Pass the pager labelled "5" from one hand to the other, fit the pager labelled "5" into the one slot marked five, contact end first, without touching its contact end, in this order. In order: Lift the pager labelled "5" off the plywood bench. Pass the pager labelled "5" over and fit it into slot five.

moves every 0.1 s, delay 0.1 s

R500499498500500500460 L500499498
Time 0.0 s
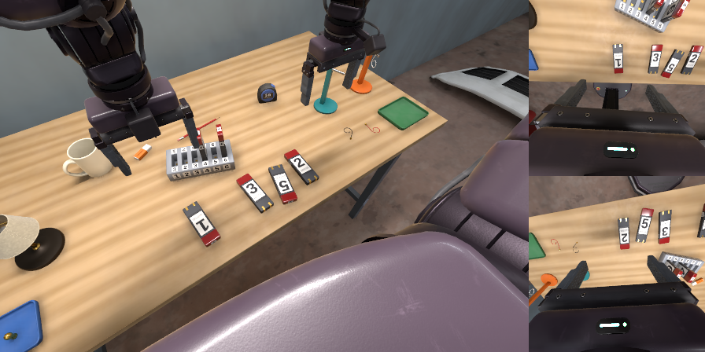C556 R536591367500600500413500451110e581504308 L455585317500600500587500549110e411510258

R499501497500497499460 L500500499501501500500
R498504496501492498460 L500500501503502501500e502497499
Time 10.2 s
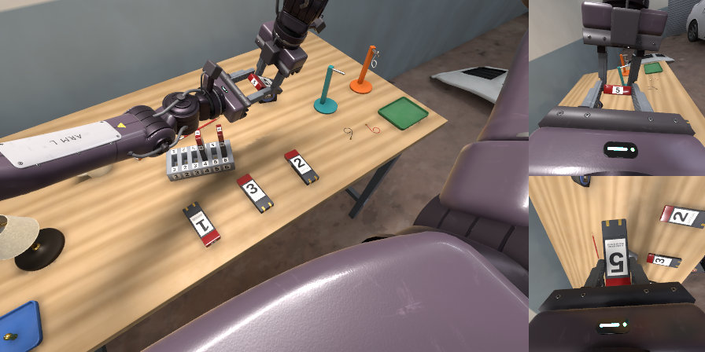C556 R501597385466593516561535429044e577515319 L499592381572514568561534429045e415549273

R500499498500500500522 L499499498500500500490
L499499498500500500490
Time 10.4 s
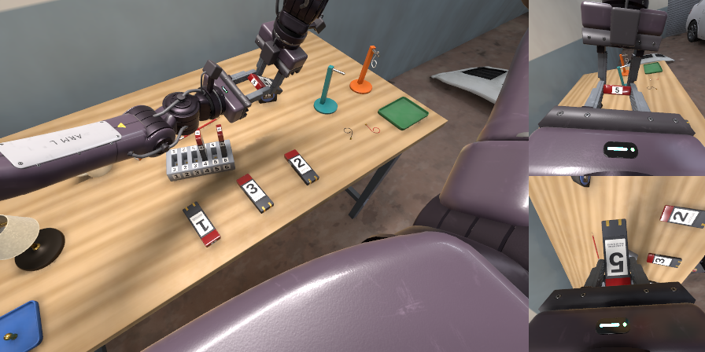C556 R501597385466593516561535429044e577516320 L499592381572514568561534428045e415549273

L499499499500500500490
hold
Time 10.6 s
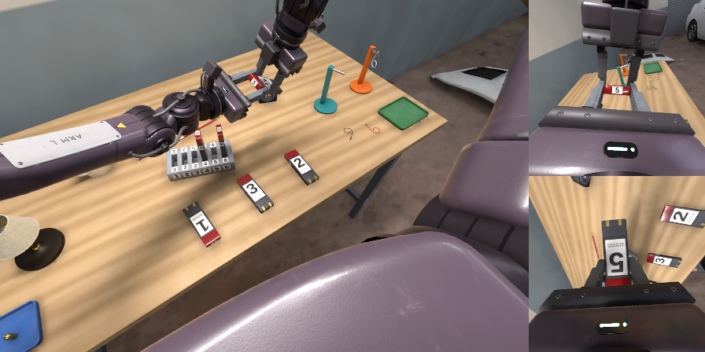C556 R501597385466593516561534429051e577516320 L499592381572514568561534428045e415549273

hold
hold
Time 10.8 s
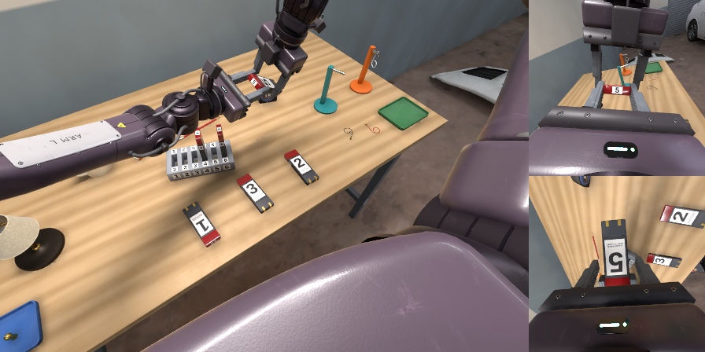C556 R501597385466593516561535429066e577516320 L499592381572514568561534428045e415549273

R500497498
R503487496
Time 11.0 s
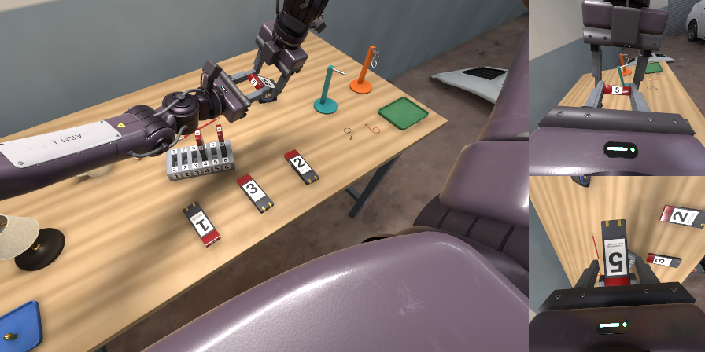C556 R501597385466593516561535429066e577516320 L499592381572514568561534428045e415549273

R509477494 L500498497500500500500
R520470495 L497498496498501502500
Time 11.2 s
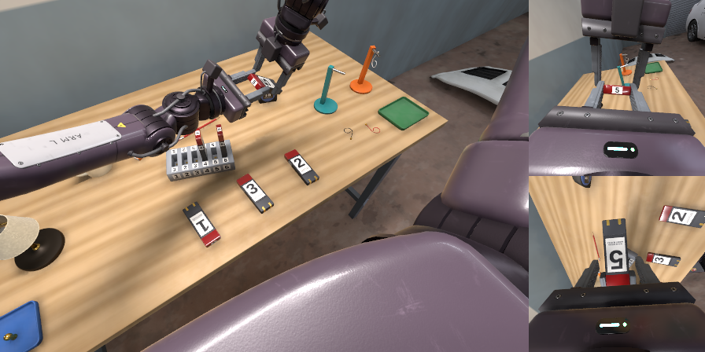C556 R502593384466593516561535429066e578515318 L499592381572514568561534428045e415549273

R531468498 L493499496496502504500
R540473502 L487500495493503507500
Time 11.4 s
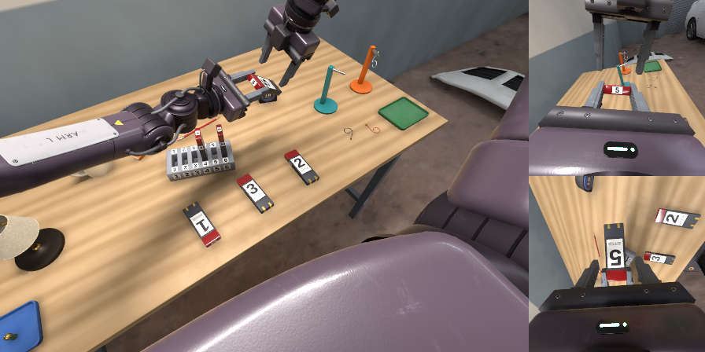C556 R508586384466593516561535429066e581513316 L498592381572517567560533427045e415548273

R545481506500500500500 L482500494490504510500
R540487507 L479500494488505511500
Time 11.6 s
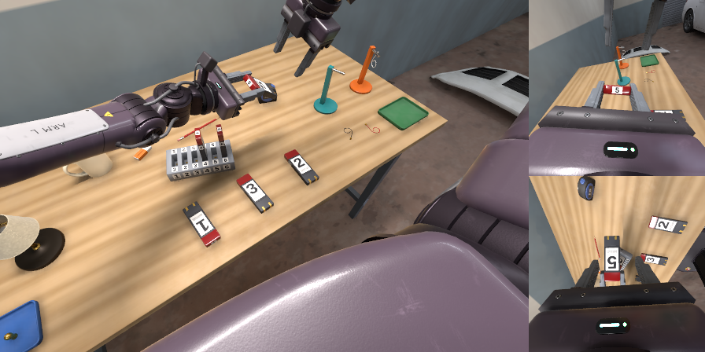C556 R517581385466593516561535429066e585513313 L495592380573526564556532423045e413545272

R529491504500500500500 L479500493488505511500e506476499
R515495501 L478500492488505511500
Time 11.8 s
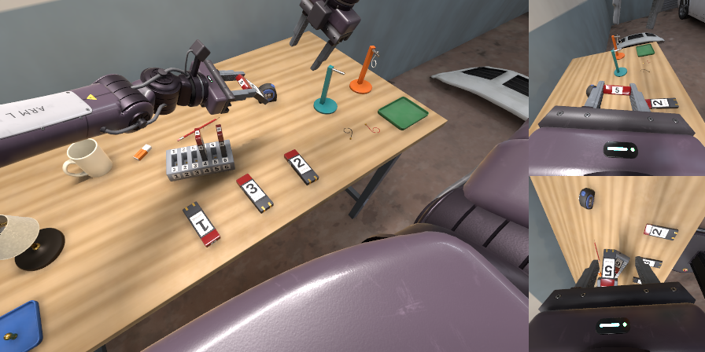C556 R525579387466592517561535429066e589513310 L490592379572538558550529418045e413539271

L478499492488506511500
L478499492488505511500
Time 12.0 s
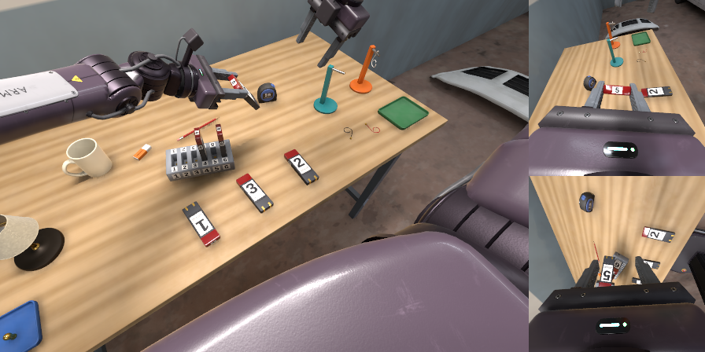C556 R527578387465592516561535429066e590513309 L485592377571549551544525414045e414533270

R499499498 L478499492488505512500
L479499492488505512500
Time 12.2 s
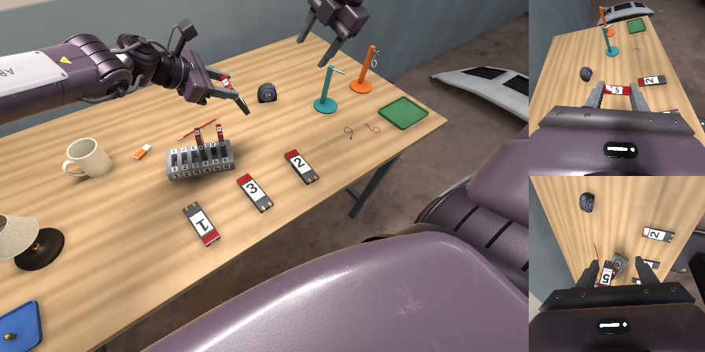C556 R527578387466592516561535429066e590513309 L481592376568560543539521410045e416529270

L479499491488505511500
L478499491488505511500
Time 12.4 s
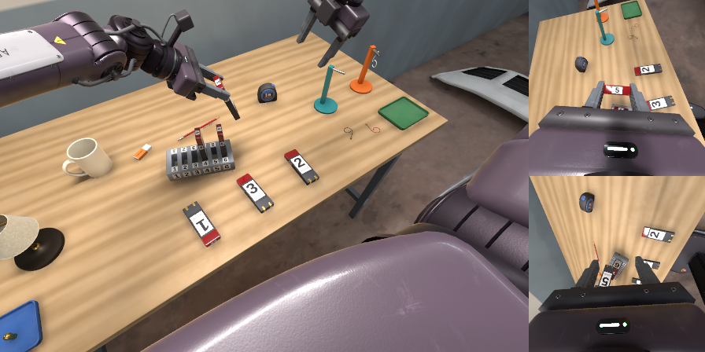C556 R528578387466593516561535429066e590513309 L476592375563569534533516407045e419527271

L477499492488505511500
L479499492489505510500
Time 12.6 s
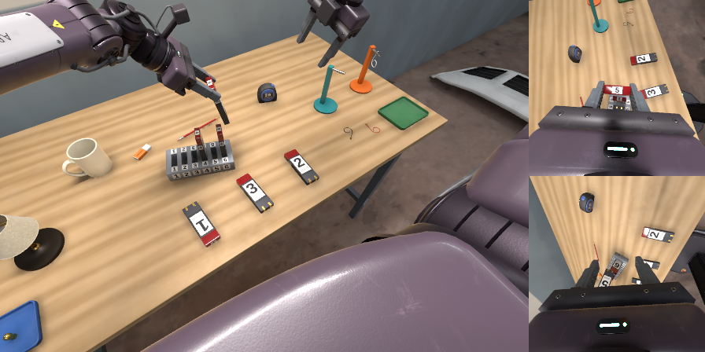C556 R528578387466593516561535429066e590513309 L471592373558577525529509405045e423525272

L482499492490505509500
L487498493493503507500
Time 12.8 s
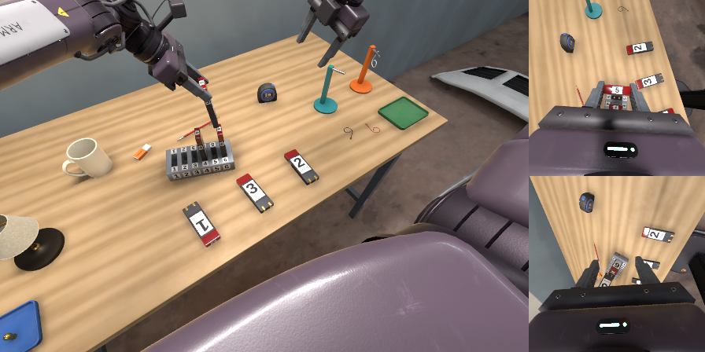C556 R527578387466593516561535429066e590513309 L466592372553583516524503403045e427526274

L493498495497501504500
L497498496
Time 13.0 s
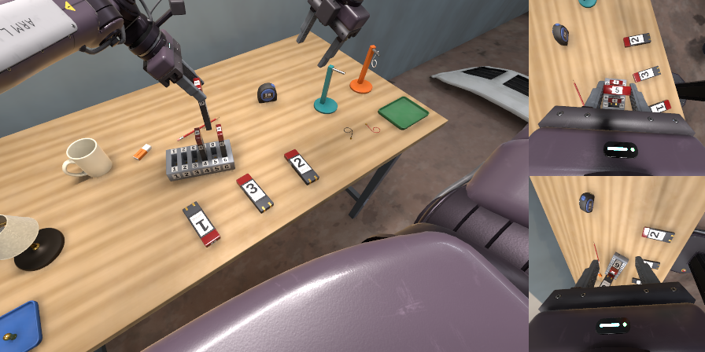C556 R527578387466593516561535429066e590513309 L464592371550586511523500403045e431527275

hold
L499499497500500500500
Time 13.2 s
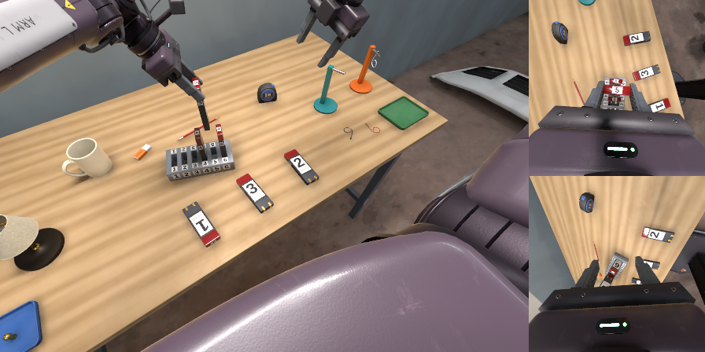C556 R527578387466593516561535429066e590513309 L463592371549586511522500403045e431527275

hold
hold
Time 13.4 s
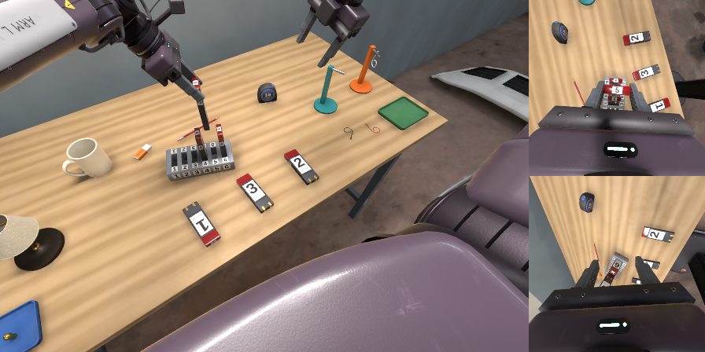C556 R527578387466593516561535429066e590513309 L463592371549587511522500403045e431527275

hold
hold
hold
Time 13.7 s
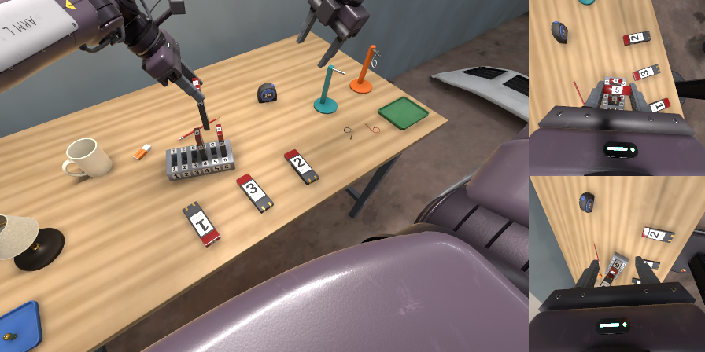C556 R527578387466593516561535429066e590513309 L463592371549587511522499403045e431527275

R500498497 L500498496
hold
hold
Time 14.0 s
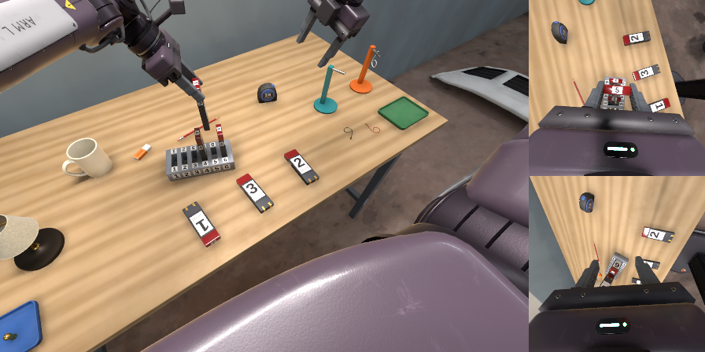C556 R527578387466593516561535429066e590513309 L464592371549587511522500403045e431527275

hold
L499511496
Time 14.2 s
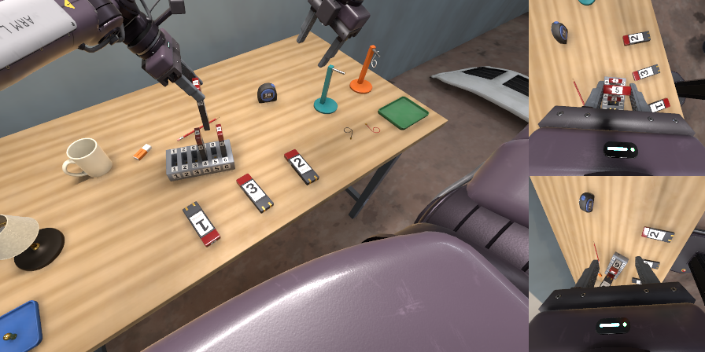C556 R528578387466592516561535429066e590513309 L464592371549587511522500403045e431526275

L499524496
L500535497
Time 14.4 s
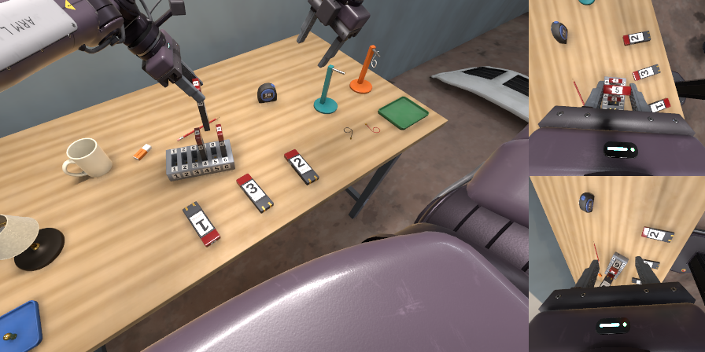C556 R528578387466592516561535429066e590513309 L463594371549587511522500403045e431527275

L500541498
L500542497
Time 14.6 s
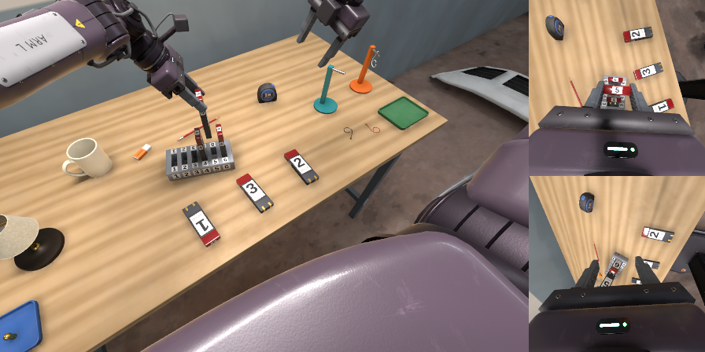C556 R528578387466593516561535429066e590513309 L464601371549586511522499402045e431531276

L499538497
L499527497
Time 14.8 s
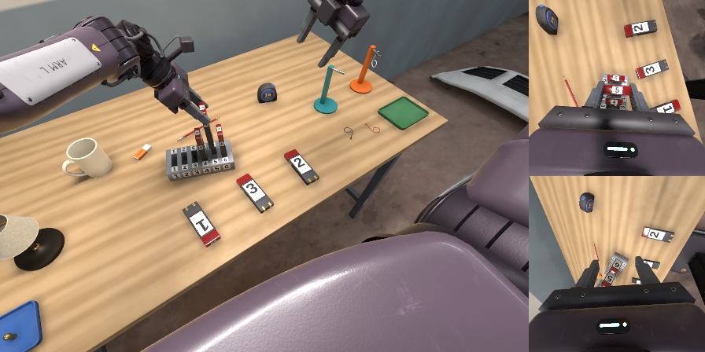C556 R528578387466593516561535429066e590513309 L464611370549586510522499402045e431536277

L499516497
L500511497
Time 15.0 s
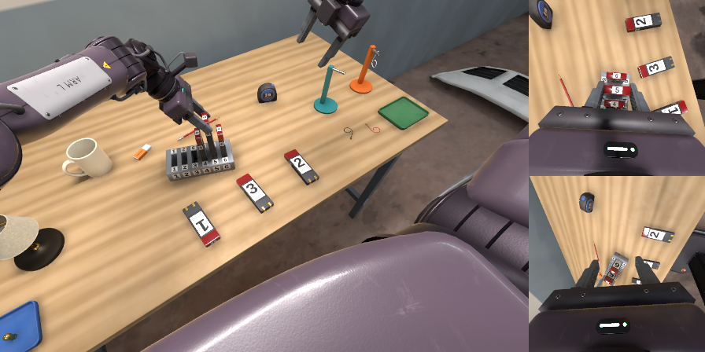C556 R528578387466593516561535429066e590513308 L464618370549586511522499402045e431540278

L500510497
L500513497
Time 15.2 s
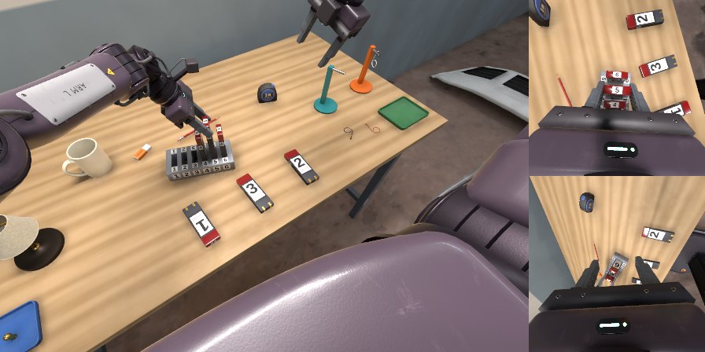C556 R528578387466593516561535429066e590513309 L464621370549587511522500403045e432542278

L500515497
L499514497
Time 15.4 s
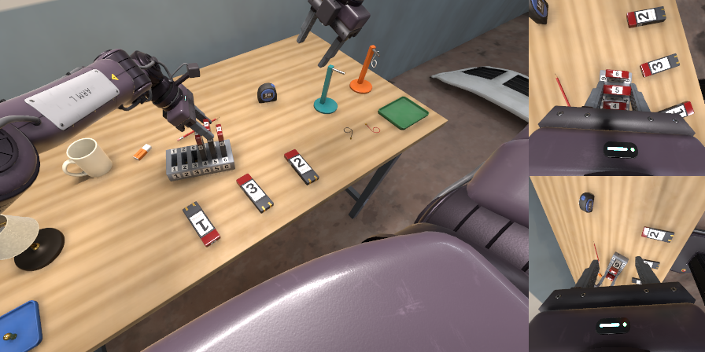C556 R528578387466592516561535429066e590513309 L464624371549587511522500403045e432544279

L499511497
L500508497
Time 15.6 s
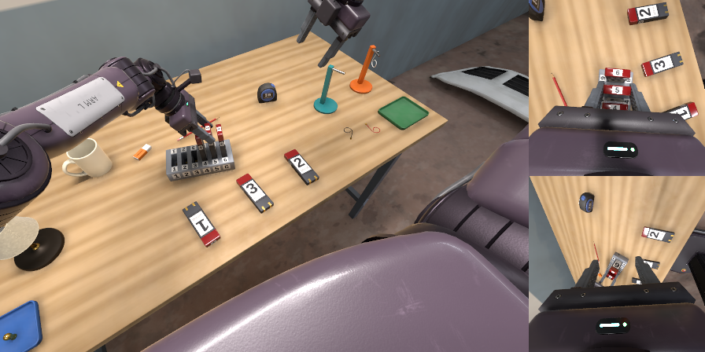C556 R528578387466593516561535429066e590513309 L464627370549587511522500403045e433547279

L500504496
hold
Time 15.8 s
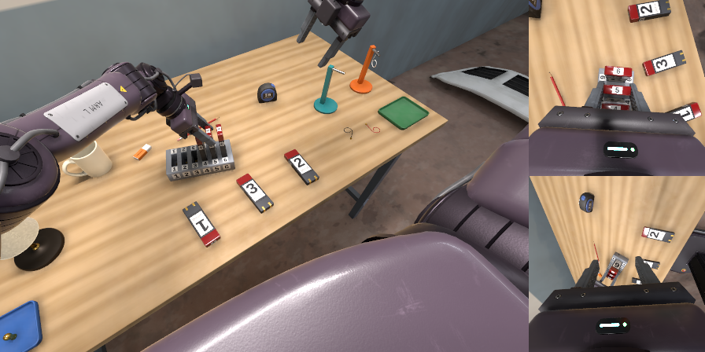C556 R528578387466593516561535429066e590513308 L464629371549586511522499403045e433549279

hold
hold
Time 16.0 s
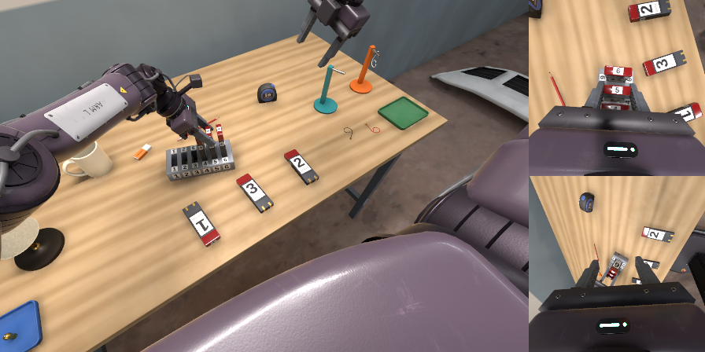C556 R527578387466592516561535429066e590513309 L463630371549586511522500403045e433549279

L500502497499500500525
hold
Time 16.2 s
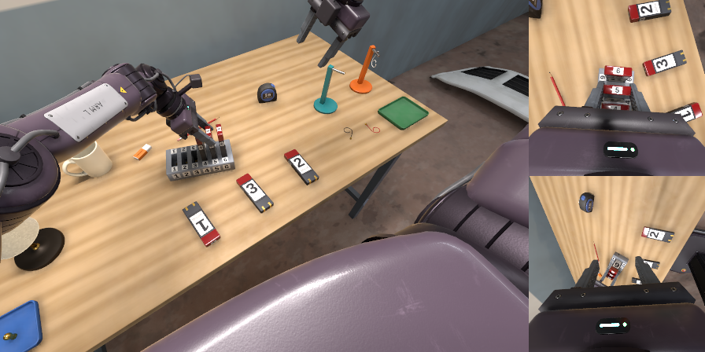C556 R527578387466593516561535429066e590513309 L463630371549586511522500403045e433549279

L500502496500500500500
hold
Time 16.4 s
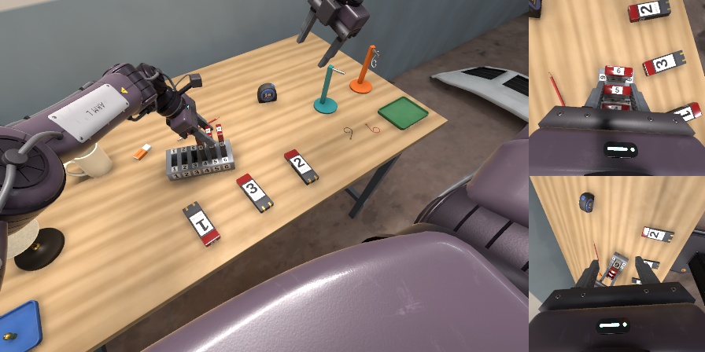C556 R527578387466593516561535429066e590513309 L463630371549586511522499402045e434550279

hold
hold
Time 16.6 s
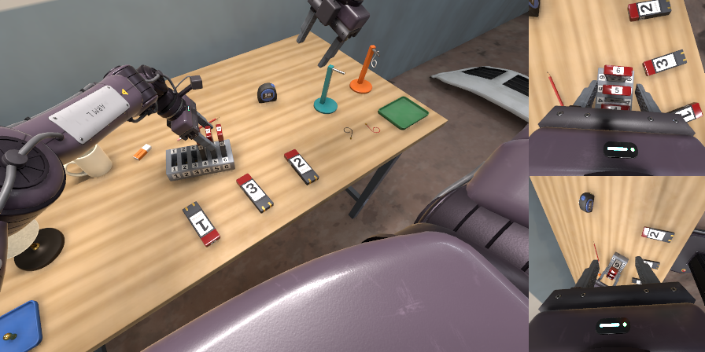C556 R527578387466593516561535429066e590513309 L463631371549586510522499402070e434550279

L500493496
L500486496
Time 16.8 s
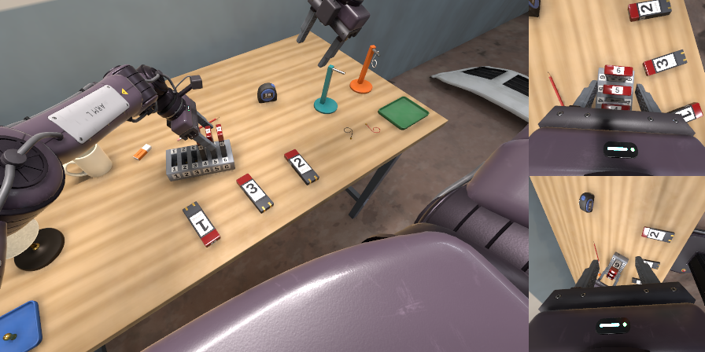C556 R527578387466593516561535429066e590513309 L464630371549586510522499402070e434550279

L498477495
L495467491
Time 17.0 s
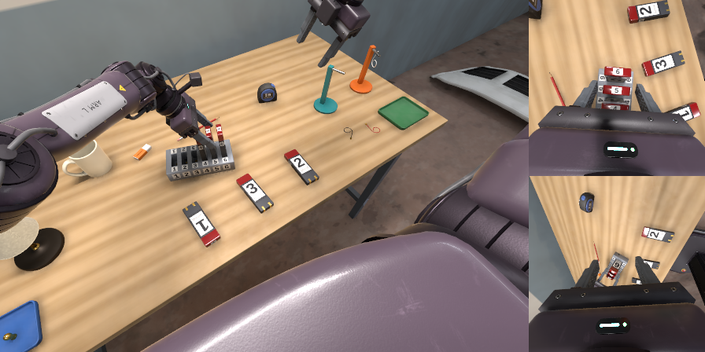C556 R528578387466593516561535429066e590513309 L464628370549586511522499402070e433547279

L492461486
L489462480e481471489
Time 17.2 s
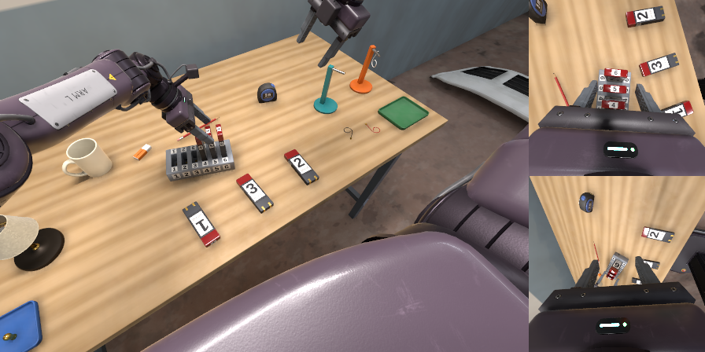C556 R528578387466593516561535429066e590513308 L463621369549586511522499402070e430541278

L489468480
L491476484
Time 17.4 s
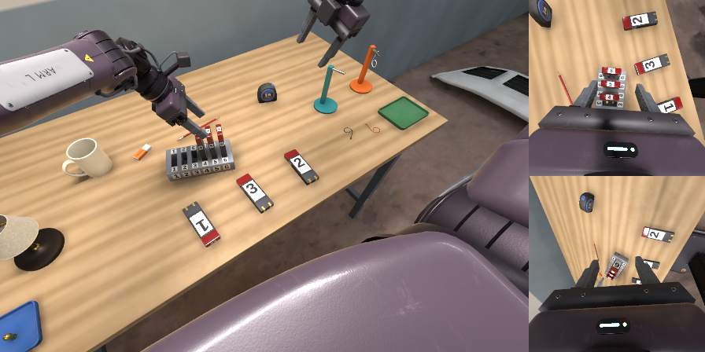C556 R527578387466593516561535429066e590513309 L460613366549586511522500403070e425532275

L495486490
L498494495
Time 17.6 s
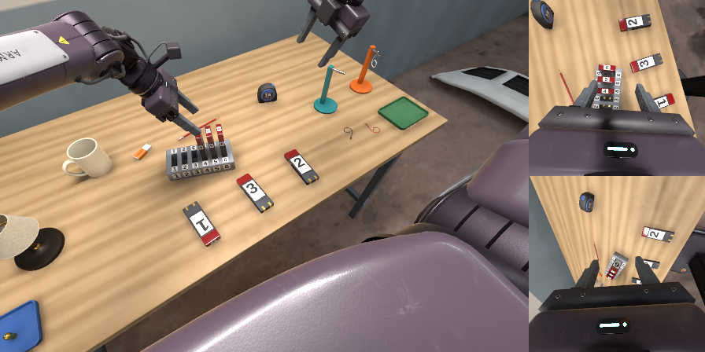C556 R528578387466592516561535429066e590513309 L459607363549586511522500403070e421528272

hold
hold
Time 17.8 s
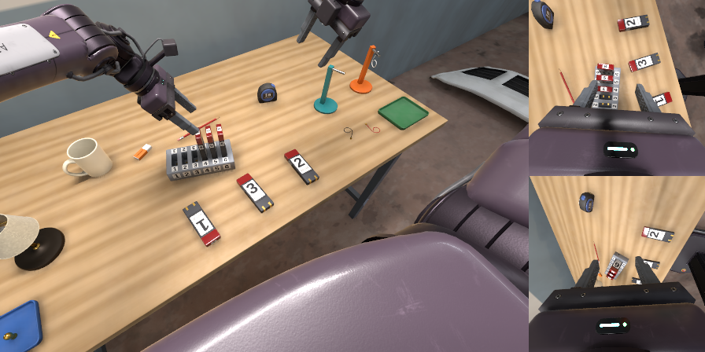C556 R528578387466593516561535429066e590513309 L458606362549586511522499403070e421527272

L500499498
hold
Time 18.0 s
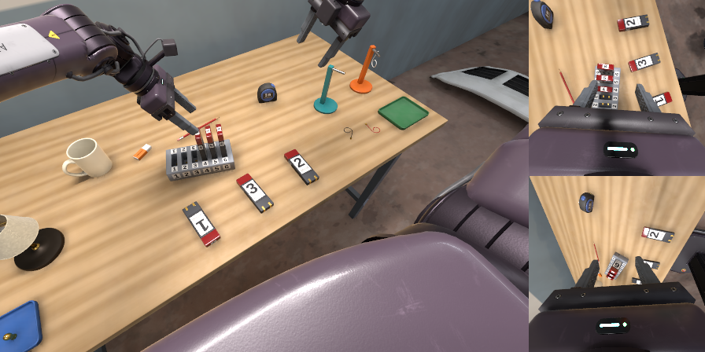C556 R528578387466593516561535429066e590513309 L458606362549586511522499402070e420527271

hold
hold
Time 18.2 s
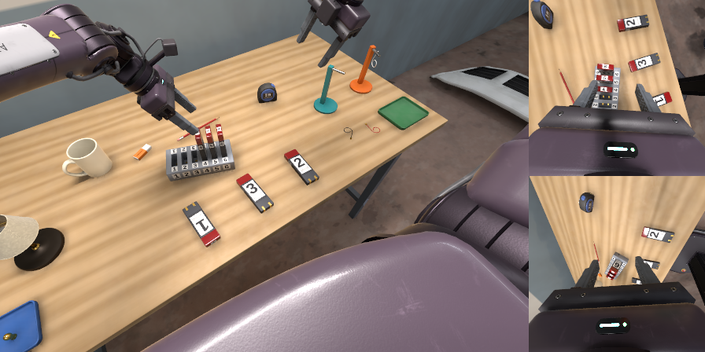C556 R528578387466593516561535429066e590513309 L458606362549586511522499402070e421527272

hold
hold
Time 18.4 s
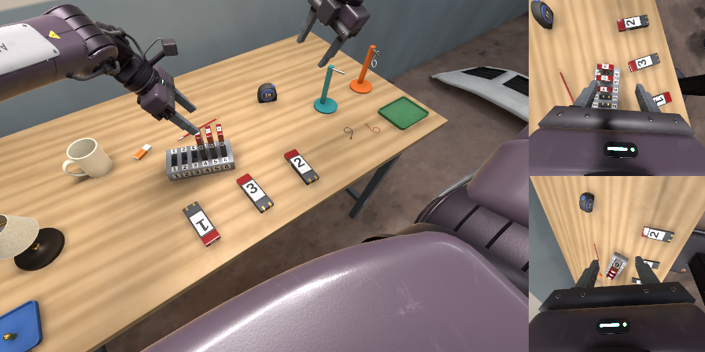C556 R528578387466593516561535429066e590513309 L458606362549586511522499402070e421527272

hold
hold
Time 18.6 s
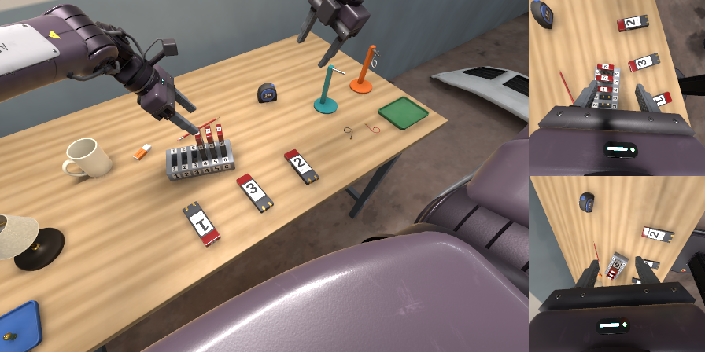C556 R528578387466593516561535429066e590513309 L458606362549586511522499402070e421527272

hold
hold
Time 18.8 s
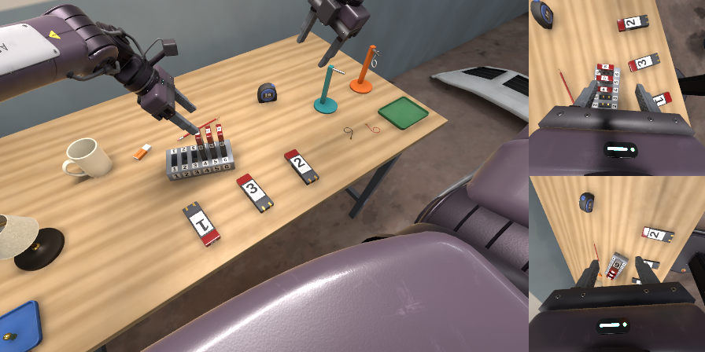C556 R528578387466593516561535429066e590513309 L458606362549586510522499402070e421527272

done
